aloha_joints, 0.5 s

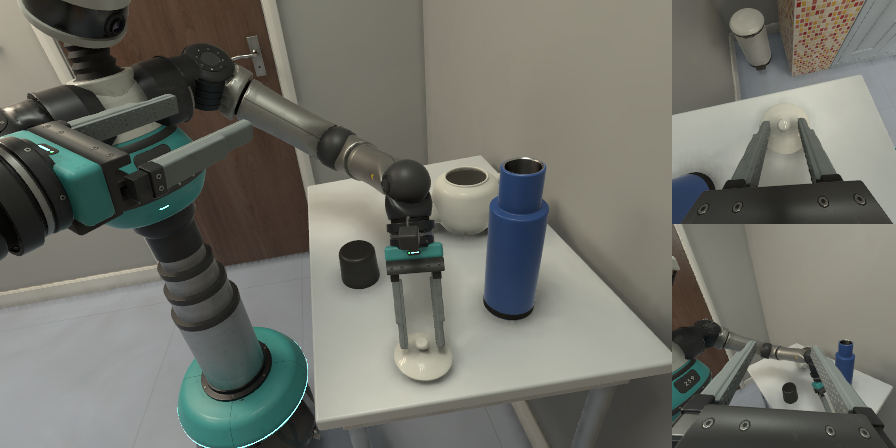R joints 62 35 -23 81 -46 88 -36, 421 -73 415, -19 98 -7, 96 17 -24, 80. L joints 45 29 -42 81 -119 70 -23, 539 81 40, 34 -45 -83, -80 -61 0, 40. Torso joints 179. Camera 752 -246 512, -61 58 -55, 75 64 -16
[0.790, 0.503, -0.737, 1.412, -2.079, 1.220, -0.394, 0.50, 1.083, 0.617, -0.404, 1.409, -0.809, 1.535, -0.635, 1.00, 0.179]

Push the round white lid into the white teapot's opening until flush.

[0.790, 0.491, -0.742, 1.392, -2.084, 1.207, -0.402, 0.00, 1.083, 0.617, -0.404, 1.408, -0.809, 1.535, -0.635, 1.00, 0.179]
